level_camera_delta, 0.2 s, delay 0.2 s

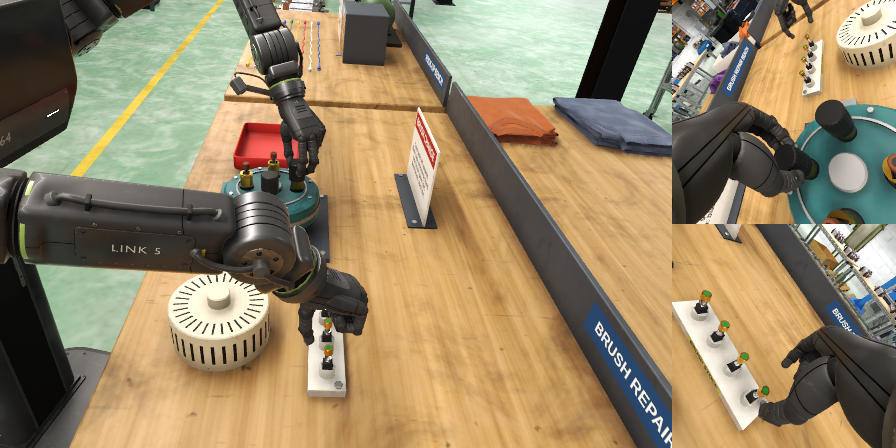R 27 461 441, 0 100 0, 91 0 42, 30, tips 13 10 105, 12 69 105, 5 37 62, -9 33 56, -18 33 50. L -40 420 797, 0 100 1, -62 -1 79, 24, tips 13 -19 104, 20 -56 105, 5 -56 105, -8 -34 48, -18 -34 43. Base. Camera 1435, 4 56 83, 100 -7 0

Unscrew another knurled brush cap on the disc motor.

R500500500500500500501t500500500i500501500m500500500r500500500l500500500 L501499500500416500484t502475492i499512497m500513495r500499499l500499500 B500500500
